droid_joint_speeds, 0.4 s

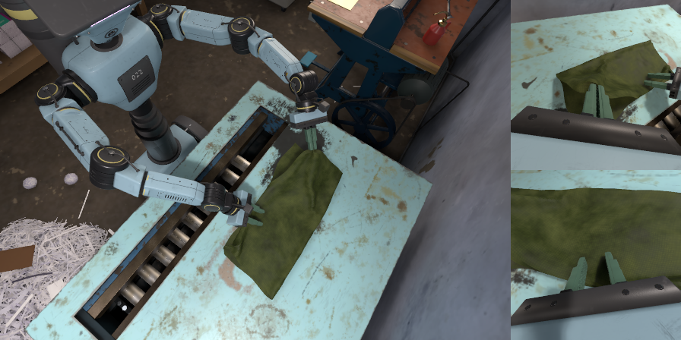R joints 99 16 -126 54 -69 23 9, 730 -116 868, 65 32 -69, 44 -90 0, 34. L joints 99 20 -97 40 -64 48 -23, 745 157 1007, 61 -45 -65, -60 -80 0, 2. Torso joints 172. Camera 814 -338 1803, -20 35 -91, 81 58 5

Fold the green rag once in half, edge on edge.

[0.00, 0.00, 0.00, 0.01, 0.00, -0.01, 0.01, 0.69, 0.04, 0.04, -0.04, 0.10, -0.02, 0.03, 0.09, 0.97, 0.000]
